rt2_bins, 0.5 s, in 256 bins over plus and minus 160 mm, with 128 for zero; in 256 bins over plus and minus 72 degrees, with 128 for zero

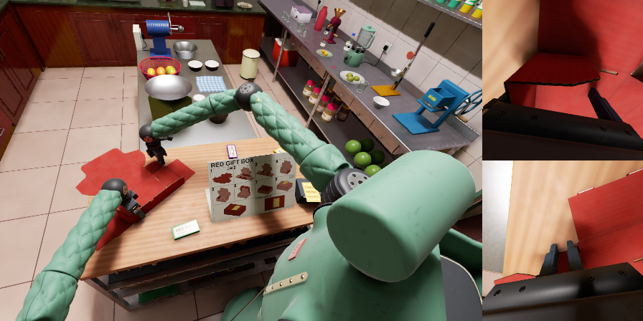R 901 -327 17, -10 -9 -99, -95 29 7, 18. L 817 -45 15, -1 -19 -98, 99 -17 2, 105. Base. Camera 257 257 1006, 21 -63 -75, -88 -45 13

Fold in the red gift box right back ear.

0 130 129 131 132 141 138 212 128 128 128 128 128 128 11 128 128 128
